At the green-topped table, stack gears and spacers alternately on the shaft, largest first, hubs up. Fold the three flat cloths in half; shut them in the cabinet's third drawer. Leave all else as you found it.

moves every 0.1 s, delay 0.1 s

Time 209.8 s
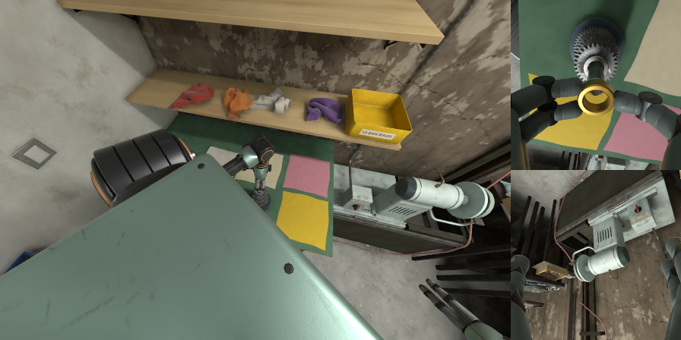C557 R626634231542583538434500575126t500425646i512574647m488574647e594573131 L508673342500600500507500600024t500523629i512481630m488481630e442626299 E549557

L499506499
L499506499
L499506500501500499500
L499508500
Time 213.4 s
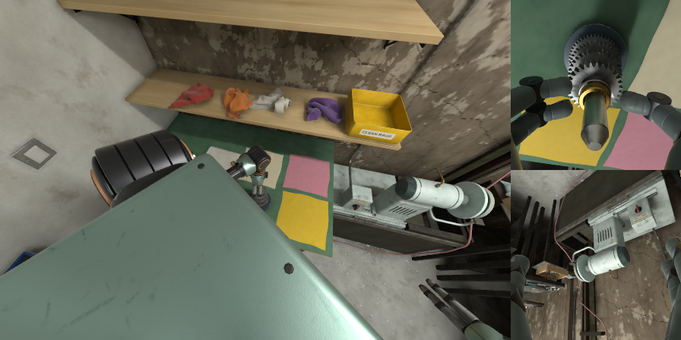C557 R626634231542583538434499575126t500425646i512574647m488574647e594573131 L503685343500600500507500600040t500530629i512472631m488472630e441626295 E549557

L464501505
L466507508499498500500
L468515511499497500500
L469519512500496500500
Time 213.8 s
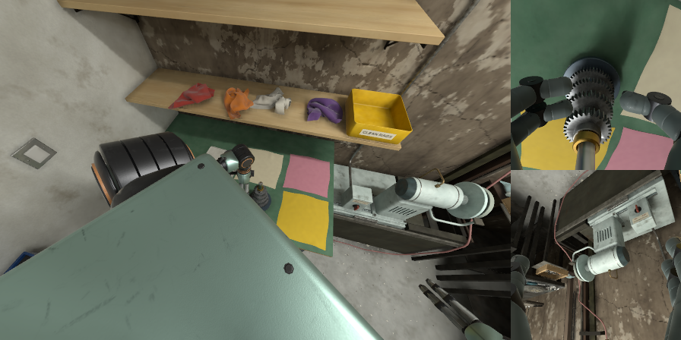C557 R626634231542582538434500575126t500425646i512574647m488574647e595573131 L489688346500600500505500600040t500530629i512472631m488472630e425616302 E549557

L469519512500496500500
L469518512500496500500
L469518512501496500500
L468518512501496500500
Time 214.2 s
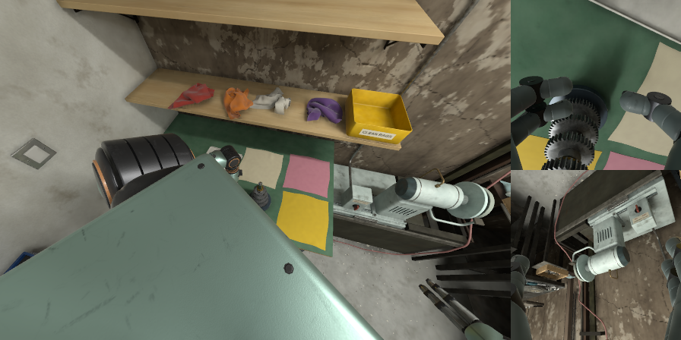C557 R626634231542583538434500575126t500425646i512574647m488574647e595573131 L475696351500600499499501600040t500530629i512472631m488472630e417609307 E549557

L469518512500496500500
L469519512500496500500
L470518512500497500500
L474517510
